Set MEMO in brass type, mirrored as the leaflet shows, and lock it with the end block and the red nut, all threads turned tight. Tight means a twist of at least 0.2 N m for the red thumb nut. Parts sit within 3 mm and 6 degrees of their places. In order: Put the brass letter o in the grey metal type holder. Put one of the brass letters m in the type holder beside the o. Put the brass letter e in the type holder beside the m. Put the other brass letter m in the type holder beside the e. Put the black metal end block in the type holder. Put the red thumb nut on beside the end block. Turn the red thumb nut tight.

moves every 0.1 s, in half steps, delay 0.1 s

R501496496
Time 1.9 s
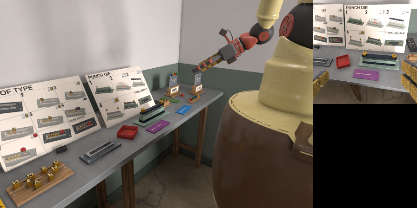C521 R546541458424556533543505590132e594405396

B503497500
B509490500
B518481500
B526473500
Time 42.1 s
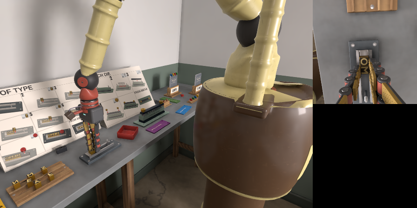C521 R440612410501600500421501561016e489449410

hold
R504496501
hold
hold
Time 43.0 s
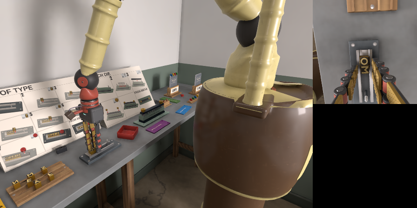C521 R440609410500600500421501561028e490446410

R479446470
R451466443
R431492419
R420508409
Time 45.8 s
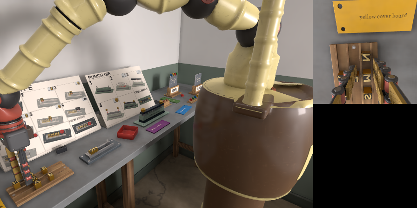C521 R397613370500600500421500561033e478476388

R522496524
R522494524
R522494524
R524496526
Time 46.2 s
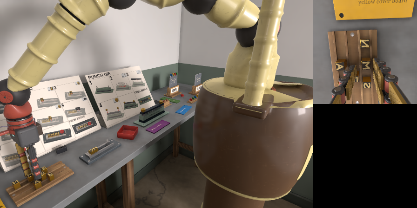C521 R401613375500600500421500561033e479472391

R522496526
R522496524
R521496522
R521494520
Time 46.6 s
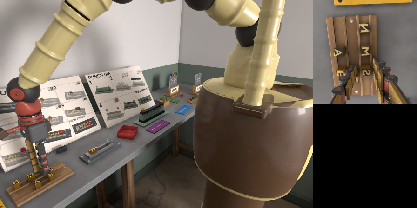C521 R405613381500600500421500561033e479469393

R510480512
R506468501500500500495
R516460499
R531458499
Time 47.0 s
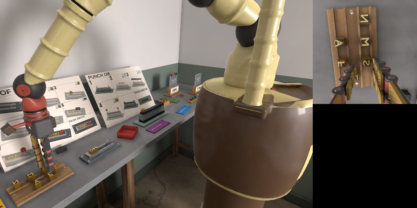C521 R407609382500600500421500561033e481463394

R538470503
R534484502
R522494502
hold
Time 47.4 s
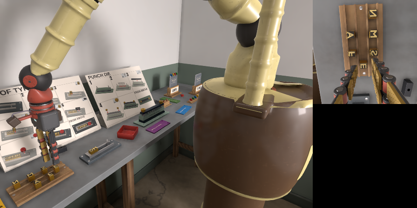C521 R413604383499600500421500561028e484457394

hold
hold
hold
hold
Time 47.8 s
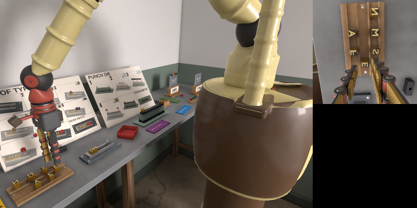C521 R413605383500600500421500561028e484457394

hold
R502510500
R502524498
R502530498
R500524500
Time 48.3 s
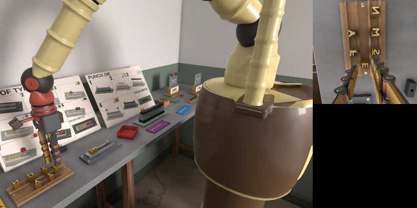C521 R414609383500600500421500561028e483460394

R502516500
R504506501
R502498500
hold
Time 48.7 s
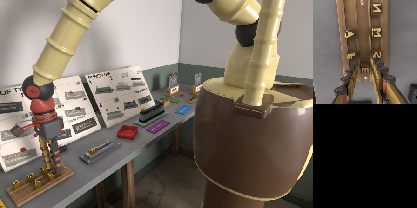C521 R413612383500600500421500561028e482463394

R504496501500500500482
hold
hold
hold
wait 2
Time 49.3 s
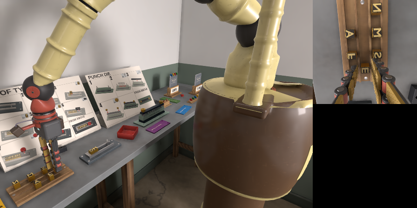C521 R413612383500600500421500561021e482463394

hold
hold
hold
R502496500500500500490
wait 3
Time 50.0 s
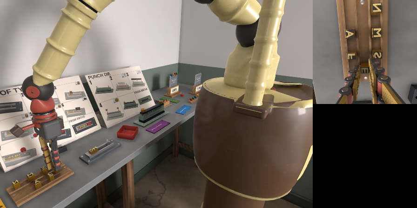C521 R413612383500600500421500561016e482463394

hold
hold
hold
R504478501
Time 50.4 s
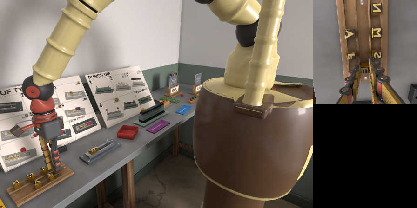C521 R413612383500600500421500561016e482463394

R504456501500498502500
R509438506502480502500
R520436516502458500500
R528456525502432500500
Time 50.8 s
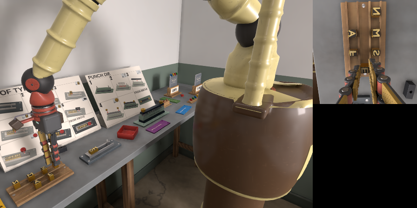C521 R414604383499600500415499552016e486453395

R533480532504410501500
R537496535504402499500
R535496534504400501500
R537496535506400501500
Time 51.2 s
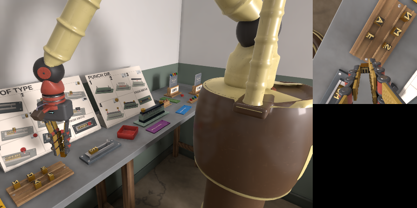C521 R421600390498600501401498489016e489448399

R539494535506400499500
R539494533506400499500
R537494535506398499500
R537496535506400499500
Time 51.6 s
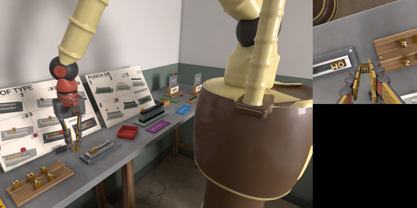C521 R428600398496600502435499424016e492443402

R537496535506400499500
R537496535509400497500
R537496535509400497500
R537494533509400497500
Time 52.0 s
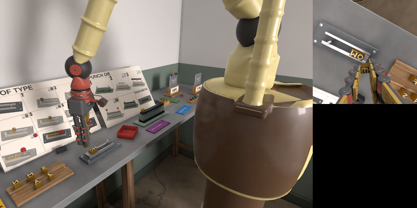C521 R436600405495600504505504400016e495440406

R537496533509400497500
R533508532509408497500
R530522528507420497500
R520532516504452499500
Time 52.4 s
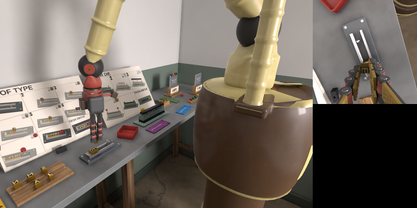C521 R443601412494600505569508428016e495439410

R507532505502482500500
R504520501
hold
hold
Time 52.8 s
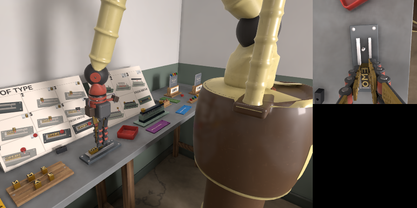C521 R444607413494600505579508439016e493442410

hold
hold
hold
R500500500
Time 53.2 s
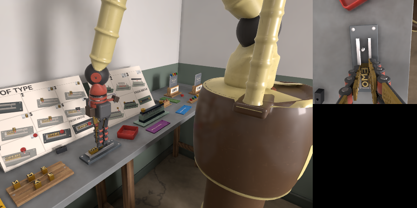C521 R444607414493600505579508439016e493442410

R500504498502498500500
R500506498
R502506498502498500500
R502506498
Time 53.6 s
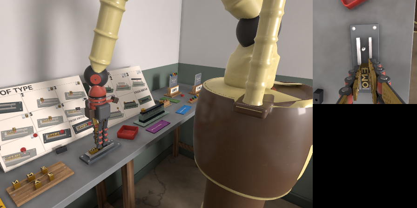C521 R444609413494600506579509440016e493444409

R502506500500500500500
R500506502496500497500
R500504502495500493500
R500504502495500493500
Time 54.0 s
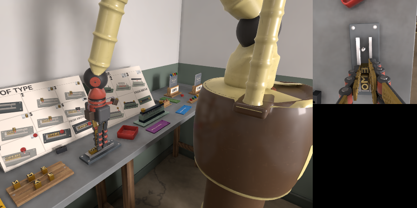C521 R443611413494600506580508440016e491446410

R500502502495500493500
R500500500495500495500
hold
R500502498
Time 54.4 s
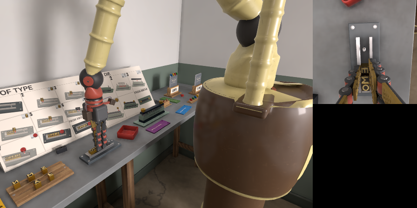C521 R443611413501600501580500440016e489448412

hold
hold
hold
R502496500
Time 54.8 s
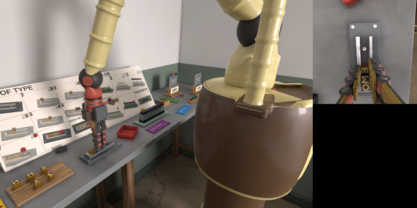C521 R443611413501600501580500440016e489448412

hold
hold
hold
R504496501
R504496501500500500500
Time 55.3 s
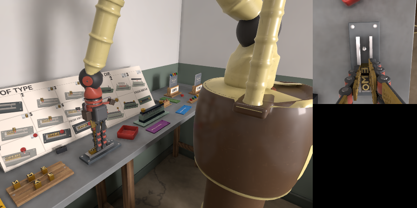C521 R443611413500600501580500440016e490448412

hold
hold
R502496500500500500512
R502498500
R502500500
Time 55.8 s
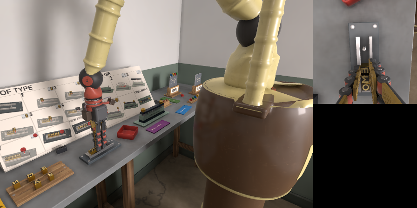C521 R443611413501600501580500440016e489448412

hold
hold
hold
hold
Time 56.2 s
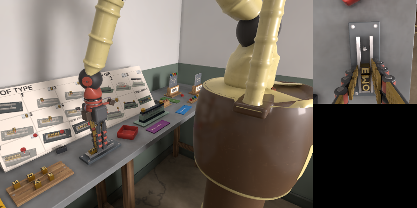C521 R443612413501600501580500440028e489448412

hold
R504478501
R500460498
R486446485
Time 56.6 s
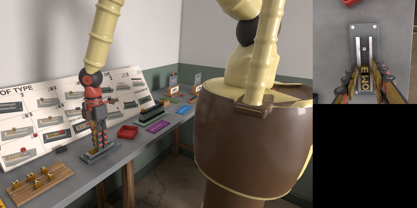C521 R443609413501600501580500440028e490447412

R471448469
R443466445500502500500
R419492427
R411508417
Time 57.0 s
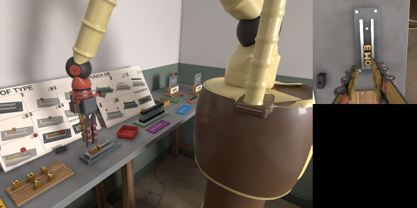C521 R431602402501600501579500439028e490445405

R409506417498500502500
R411504417
R414502420
R422502425497502504500
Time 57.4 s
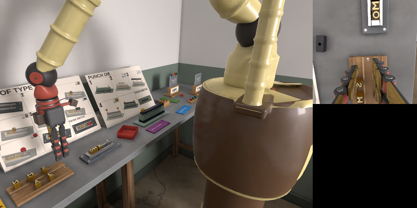C521 R410604384501600501579500439028e483458395

R430502433
R447500452
R467498470
R486496487
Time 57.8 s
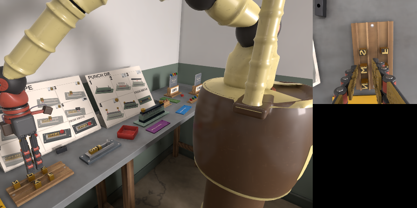C521 R398605373501600500579500438028e479469389

hold
hold
hold
R502512500
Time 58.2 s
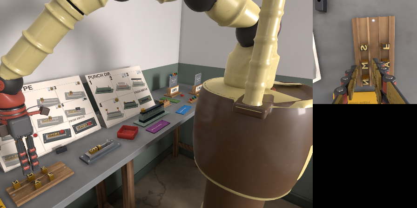C521 R398605373500600500579500438028e479469389

R502526500
R504532501
R504526503
R506516503
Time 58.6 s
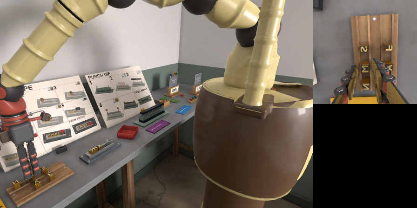C521 R397611373500600500579500438028e478474389

R504506501
hold
R504496501500498500500
R504496501500498500482
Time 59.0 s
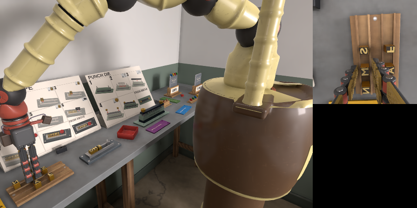C521 R398613373500600500579500439028e478475389

hold
hold
hold
hold
hold
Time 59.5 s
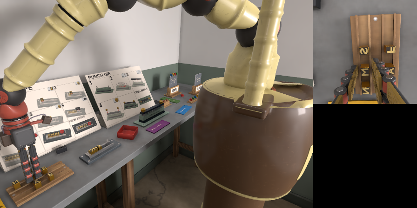C521 R398613373500600500579500439027e478475389

hold
hold
hold
hold
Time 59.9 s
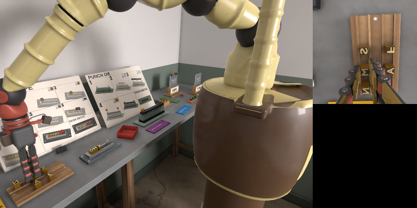C521 R398613373500600500579500439016e478475389

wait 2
R502476500
R506456503
R514436511
R534434526502500500500
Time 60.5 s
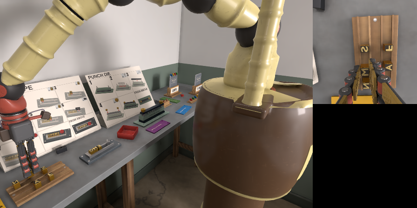C521 R398606374500600500579500439016e480468390

R558454551502500502500
R585482574502500502500
R597496586504500503500
R596494588
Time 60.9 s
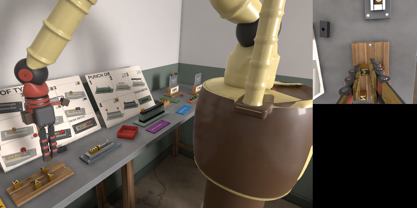C521 R412600385497600501579503439016e485455395

R597496586504500501500
R597496586504500501500
R597496586506500503500
R593498581
